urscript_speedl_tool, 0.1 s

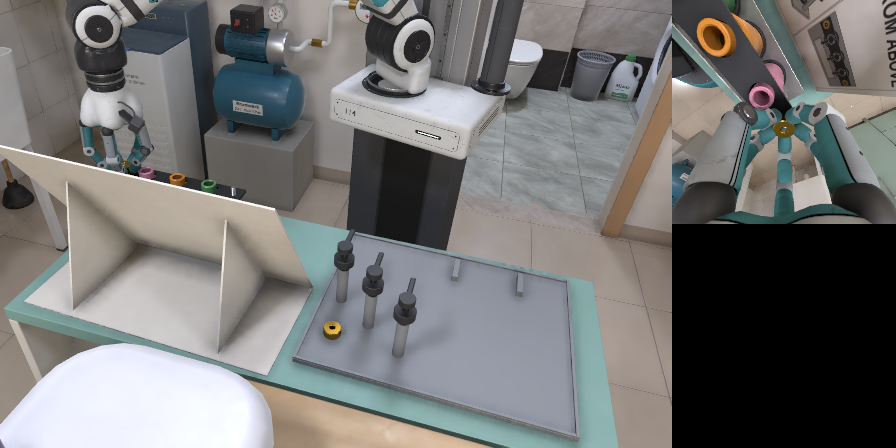R -361 510 844, -1 100 0, -98 -1 22, 21, tips 0 -19 146, 17 -7 145, 13 13 146, -10 16 146, -18 -4 146. Base. Camera 634, 3 60 80, 100 -5 0

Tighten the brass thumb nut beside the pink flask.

speedl(in_tool([0.000, 0.000, 0.000, 0.00, 0.00, 0.88]), a=5)
rq_move(246)
set_thumb([0.000, 0.011, -0.001])
set_index([-0.012, 0.007, -0.001])
set_middle([0.000, 0.000, 0.000])
set_ring([0.004, -0.018, -0.001])
set_little([0.009, 0.004, 0.000])
set_base([0.000, 0.000, 0.00])
